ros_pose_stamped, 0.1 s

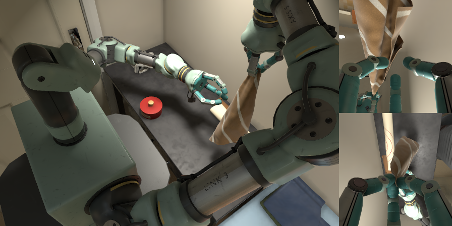R 487 -73 1296, 17 -3 -99, -81 56 -16, 0, tips 0 -9 144, 3 7 143, -6 -1 141. L 506 25 1082, 22 -97 6, 72 12 -68, 27, tips 0 22 146, 18 -10 146, -18 -10 146. Base. Camera 36 -342 1732, 34 50 -80, 84 -55 2
right_pose: {position: {x: 0.4870, y: -0.0729, z: 1.2956}, orientation: {x: -0.464, y: 0.881, z: -0.054, w: 0.068}}
right_gripper: {position: 0.0000}
right_thumb: {thumb_x: 0.0000, thumb_y: -0.0092, thumb_z: 0.1443}
right_index: {index_x: 0.0031, index_y: 0.0068, index_z: 0.1428}
right_middle: {middle_x: -0.0056, middle_y: -0.0013, middle_z: 0.1413}
left_pose: {position: {x: 0.5059, y: 0.0255, z: 1.0823}, orientation: {x: 0.203, y: 0.654, z: -0.633, w: 0.362}}
left_gripper: {position: 0.0265}
left_thumb: {thumb_x: 0.0000, thumb_y: 0.0221, thumb_z: 0.1461}
left_index: {index_x: 0.0181, index_y: -0.0104, index_z: 0.1461}
left_middle: {middle_x: -0.0180, middle_y: -0.0104, middle_z: 0.1459}
base: {forward: 0.0000, left: 0.0000, turn_left: 0.000}

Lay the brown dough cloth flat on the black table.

right_pose: {position: {x: 0.4870, y: -0.0727, z: 1.2956}, orientation: {x: -0.464, y: 0.881, z: -0.053, w: 0.068}}
right_gripper: {position: 0.0072}
right_thumb: {thumb_x: 0.0000, thumb_y: 0.0066, thumb_z: 0.1349}
right_index: {index_x: -0.0120, index_y: -0.0074, index_z: 0.1289}
right_middle: {middle_x: 0.0122, middle_y: -0.0073, middle_z: 0.1301}
left_pose: {position: {x: 0.5222, y: 0.0143, z: 1.0810}, orientation: {x: 0.164, y: 0.661, z: -0.681, w: 0.271}}
left_gripper: {position: 0.0285}
left_thumb: {thumb_x: 0.0000, thumb_y: 0.0221, thumb_z: 0.1471}
left_index: {index_x: 0.0191, index_y: -0.0114, index_z: 0.1469}
left_middle: {middle_x: -0.0190, middle_y: -0.0115, middle_z: 0.1467}
